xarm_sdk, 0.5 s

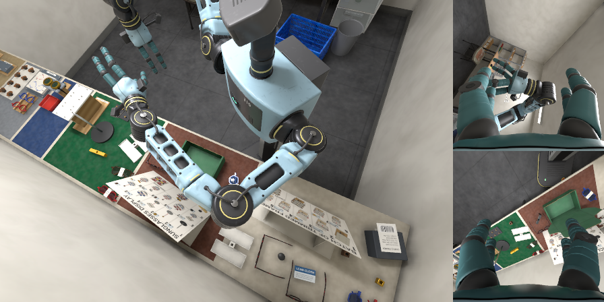R 290 -353 541, 0 0 -100, 0 100 0, 112, tips 19 -66 131, 19 66 131, -19 66 131, -19 -66 131. L 391 -238 650, -10 -99 0, 37 -4 93, 112, tips 19 66 131, 19 -66 131, -19 -66 131, -19 66 131. Base. Camera 324 337 1112, -10 -35 -93, -84 53 -11
right.set_servo_cartesian([290.1, -353.2, 541.1, 179.8, -0.1, -180.0])
right.set_gripper_position(850)
right.move_thumb(18.6, -65.8, 131.2)
right.move_index(18.6, 65.7, 131.2)
right.move_middle(-18.6, 65.7, 131.2)
right.move_ring(-18.6, -65.7, 131.2)
left.set_servo_cartesian([390.9, -238.2, 650.4, 90.3, 22.1, -5.8])
left.set_gripper_position(850)
left.move_thumb(18.6, 66.1, 131.1)
left.move_index(18.6, -66.0, 131.1)
left.move_middle(-18.6, -66.0, 131.1)
left.move_ring(-18.6, 66.1, 131.0)
base.move(0.0, 0.0, 0.0)

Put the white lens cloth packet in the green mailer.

right.set_servo_cartesian([290.2, -353.2, 540.9, 179.9, 0.0, -180.0])
left.set_servo_cartesian([531.5, -107.5, 570.0, 93.7, 55.8, 48.5])
left.move_index(18.6, -66.1, 131.0)
left.move_middle(-18.6, -66.1, 131.0)
base.move(0.1, 0.0, 0.0)
